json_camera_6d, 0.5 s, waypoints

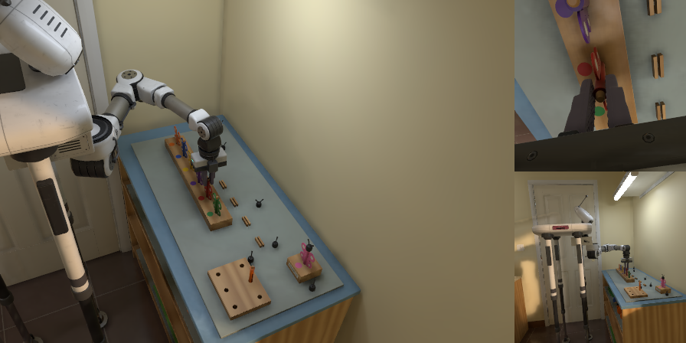R -170 34 1466, -10 76 65, 89 -22 39, 13. Base. Camera 1117, 9 -75 -66
{"arm": {"position": [-0.170, 0.034, 1.466], "rotation": [-0.435, -0.619, 0.654, 0.894, -0.215, 0.392], "gripper": 0.013}, "base": [0.000, 0.000, 0.000]}

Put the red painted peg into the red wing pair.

{"arm": {"position": [-0.171, 0.045, 1.475], "rotation": [-0.435, -0.619, 0.654, 0.894, -0.215, 0.392], "gripper": 0.000}, "base": [0.000, 0.000, 0.000]}
